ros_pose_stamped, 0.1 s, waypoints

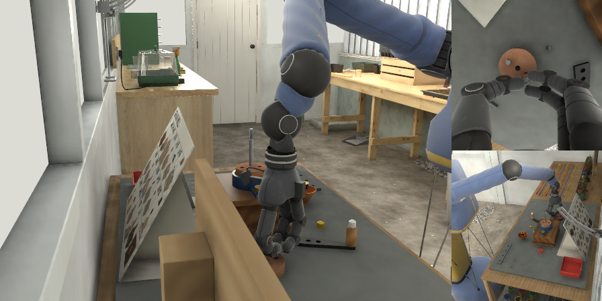R 828 158 54, 0 0 -100, -82 -57 0, 0, tips 0 -14 158, 15 10 160, -15 7 159. Base. Camera 1203 888 487, -33 -91 -27, -94 34 -1
pose: {position: {x: 0.8284, y: 0.1576, z: 0.0540}, orientation: {x: -0.886, y: 0.464, z: 0.002, w: 0.001}}
gripper: {position: 0.0004}
thumb: {thumb_x: 0.0000, thumb_y: -0.0144, thumb_z: 0.1585}
index: {index_x: 0.0152, index_y: 0.0101, index_z: 0.1605}
middle: {middle_x: -0.0152, middle_y: 0.0069, middle_z: 0.1590}
base: {forward: 0.0000, left: 0.0000, turn_left: 0.000}

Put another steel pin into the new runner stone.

pose: {position: {x: 0.8284, y: 0.1578, z: 0.0488}, orientation: {x: -0.884, y: 0.468, z: 0.001, w: 0.001}}
gripper: {position: 0.0000}
thumb: {thumb_x: 0.0000, thumb_y: -0.0128, thumb_z: 0.1577}
index: {index_x: 0.0152, index_y: 0.0065, index_z: 0.1579}
middle: {middle_x: -0.0152, middle_y: 0.0066, middle_z: 0.1590}
